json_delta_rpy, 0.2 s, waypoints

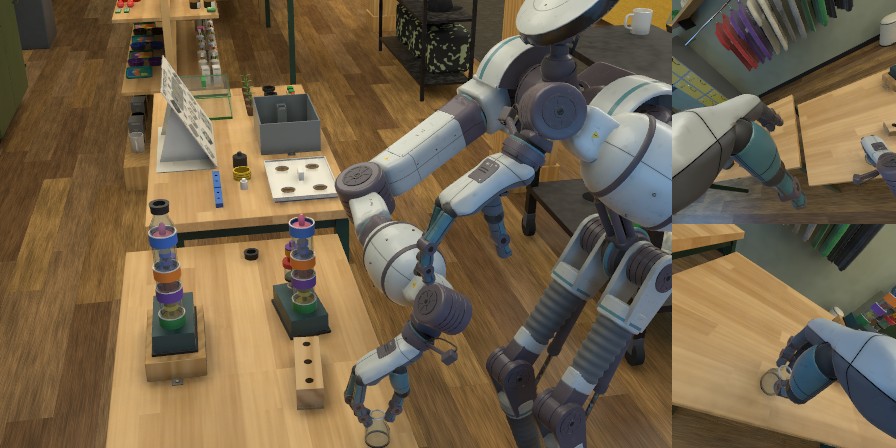R 693 254 64, 1 0 -100, 92 -39 1, 22, tips 22 38 153, 33 80 155, 9 80 154. L 662 458 503, 1 0 -100, -100 0 -1, 119, tips 22 14 152, 30 -130 154, 6 -130 154. Base. Camera 1311 1374 1123, -38 -81 -45, -90 43 -1

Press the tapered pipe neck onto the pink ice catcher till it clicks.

{"right": {"position": {"x": 0.1, "y": 0.1, "z": 0.1}, "grip": 0.06, "thumb": {"thumb_x": 0.7, "thumb_y": 6.6, "thumb_z": -1.4}, "index": {"index_x": -0.6, "index_y": -3.0, "index_z": -0.8}, "middle": {"middle_x": 0.0, "middle_y": -3.0, "middle_z": -1.0}}, "base": {"forward": -0.1, "left": -0.1, "turn_left": 0.0}}
